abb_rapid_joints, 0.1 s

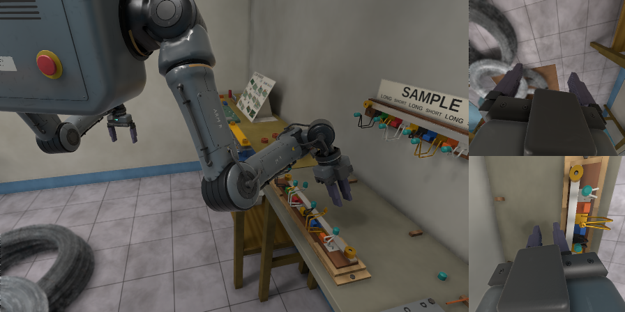R joints -27 19 37 108 69 -95 52, 129 -667 945, -15 -41 -90, -53 80 -27, 26. L joints 14 -4 8 89 -24 -104 17, 505 238 911, 0 0 -100, 0 -100 0, 94. Torso joints 548. Base. Camera -493 -440 1387, 88 13 -46, 15 -99 0
T_ROB_R: MoveAbsJ [-26.5,18.5,37.3,107.7,69.3,-94.5,51.9], vmax, fine, tool0;
T_ROB_R: g_MoveTo 26.0;
T_ROB_L: MoveAbsJ [14.0,-4.0,7.5,89.4,-24.3,-103.9,17.3], vmax, fine, tool0;
T_ROB_L: g_MoveTo 94.0;
Set_torso [547.7];
Set_base [0.0,0.0,0.0];

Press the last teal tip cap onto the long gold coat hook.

T_ROB_R: MoveAbsJ [-16.8,13.5,48.2,102.6,67.5,-86.7,56.4], vmax, fine, tool0;
T_ROB_L: MoveAbsJ [14.1,-4.0,7.5,89.3,-24.3,-103.9,17.3], vmax, fine, tool0;
Set_base [0.0,0.2,0.0];
